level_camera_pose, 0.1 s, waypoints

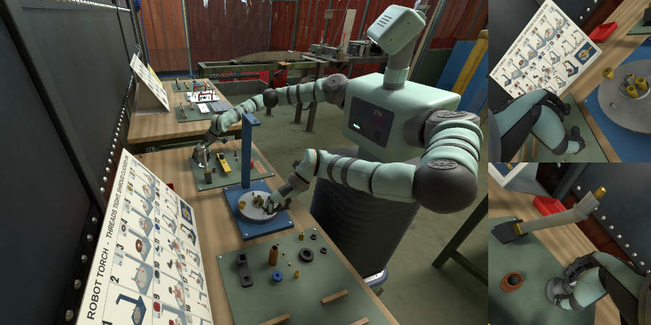R -191 592 918, 0 100 -1, -94 0 -34, 34, tips 12 16 104, 20 62 105, 5 62 105. L 109 523 510, -2 100 -1, 92 2 38, 14, tips 15 -20 91, 14 -58 92, 5 -37 62. Base. Camera 624, 1 55 84, 100 -1 0
R452648480500600499406500466034t500500500i500500500m500500500 L527631377498600499592502538014t500500500i500500500m500500500 B500500500

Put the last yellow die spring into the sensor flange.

R452648480500600499406500466035t500499500 L532631362499600500600501510015i501500500
